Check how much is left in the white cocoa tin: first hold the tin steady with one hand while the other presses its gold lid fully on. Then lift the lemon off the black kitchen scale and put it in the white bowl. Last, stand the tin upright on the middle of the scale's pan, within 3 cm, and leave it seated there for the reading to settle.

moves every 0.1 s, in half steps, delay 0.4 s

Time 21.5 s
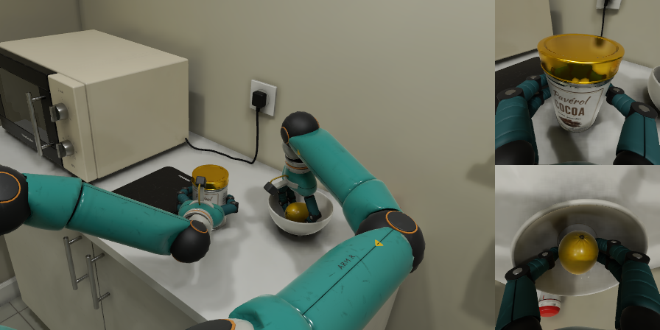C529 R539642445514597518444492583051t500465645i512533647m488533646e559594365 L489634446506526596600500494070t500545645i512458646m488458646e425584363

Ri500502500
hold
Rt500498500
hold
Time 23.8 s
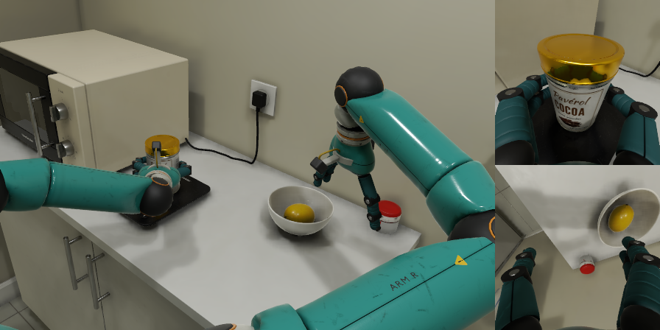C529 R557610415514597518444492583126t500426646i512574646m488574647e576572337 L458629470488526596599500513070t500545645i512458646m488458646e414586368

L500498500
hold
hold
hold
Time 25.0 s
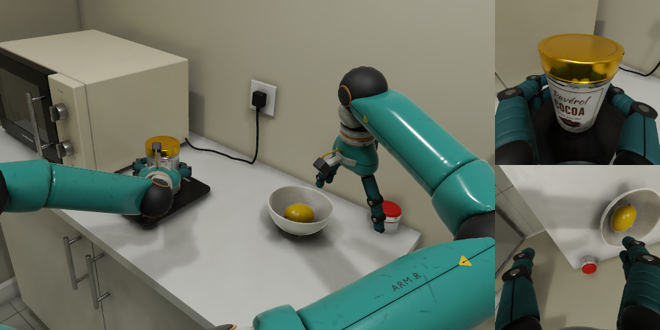C529 R557610415513597518445493583126t500425646i512574646m488574647e576572337 L458629470488526596599500513070t500545645i512458646m488458646e414586368

Lt500503500i500498500m500498500
Lt500503500i500497500m500497500
Lt500507500i500491500m500491500
Lt500506500m500492500
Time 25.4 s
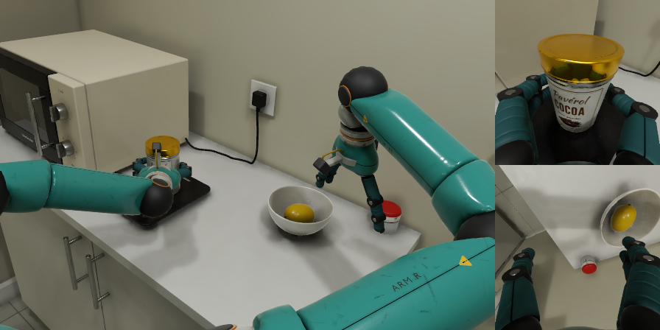C529 R557610414513597518445493583126t500425646i512574646m488574647e576572337 L458629470488526596599500513074t500547645i512456647m488456647e414586368

Lt500503500m500495500
Li500498500
Lt500499500i500501500m500501500
L502500493t500506500i500494500m500494500
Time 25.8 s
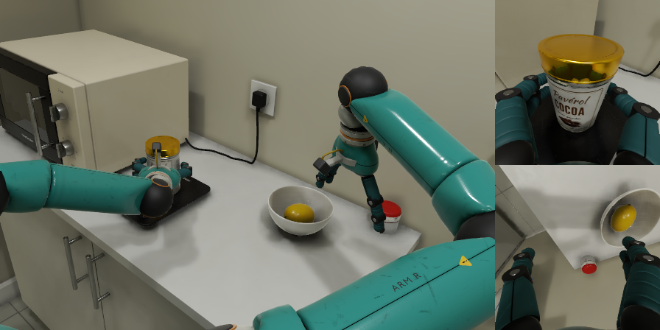C529 R557610414513597518445493583126t500425646i512574646m488574647e576572337 L458629470488526596599500513087t500553645i512449647m488449647e414586368

L502498483t500505501i500499500m500499500
L503492465t500508500i500492500m500492500
L506486445t500504500i500498500m500498500
L511472429t500506500i500492500m500492500
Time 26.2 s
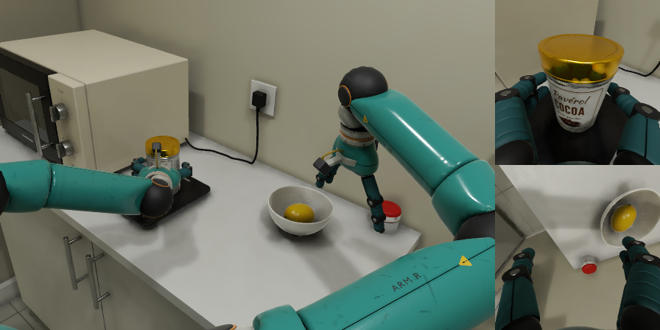C529 R557610414513597518445493583126t500425646i512574646m488574647e576572337 L459629469488526596599500513090t500554645i512447647m488447647e414586368

L510458421t500507500i500492500m500492500
L509446420500498500500
L509438423
L508446438
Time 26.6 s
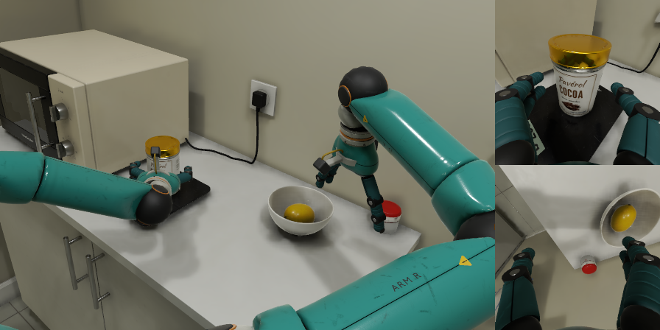C529 R557610414513597518445493583126t500425646i512574646m488574647e576572337 L460626458488526596599500512104t500562646i512441647m488441647e410577369

L507462460
L503480480
L500492493
hold
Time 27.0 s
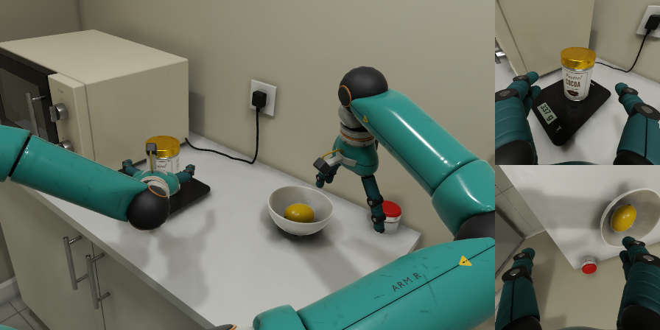C529 R557610414513597518445492583126t500425646i512574646m488574647e576572337 L462615443488525596599500513116t500567646i512434647m488434647e406564367

hold
hold
hold
hold
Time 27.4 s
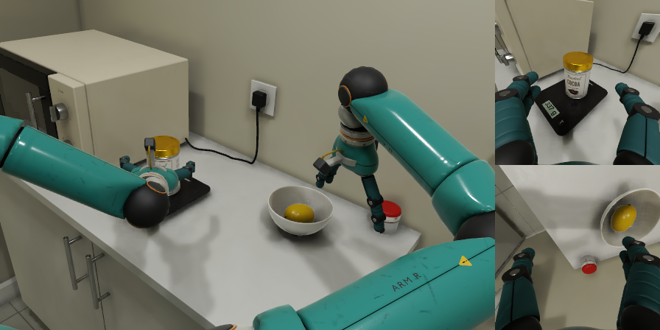C529 R557610414513597518445493583126t500425646i512574646m488574647e576572337 L462612440487526596599500513117t500568646i512434647m488434647e406562366

hold
hold
hold
hold
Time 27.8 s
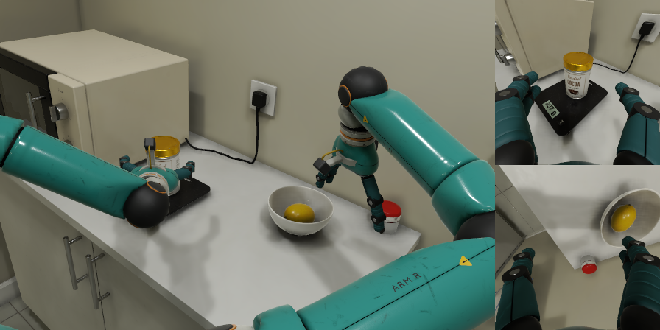C529 R557610414513597518445493583126t500425646i512574646m488574647e576572337 L462612440487526596599500513117t500568646i512434647m488434647e406562366

hold
hold
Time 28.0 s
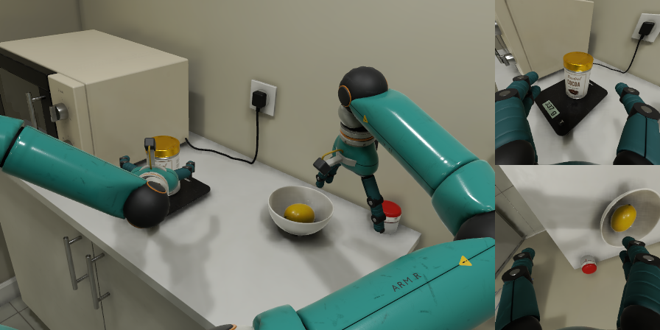C529 R557610414513597518445493583126t500425646i512574646m488574647e576572337 L462612440487526596599500513117t500568646i512434647m488434647e406562366

hold
hold
hold
hold
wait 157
done
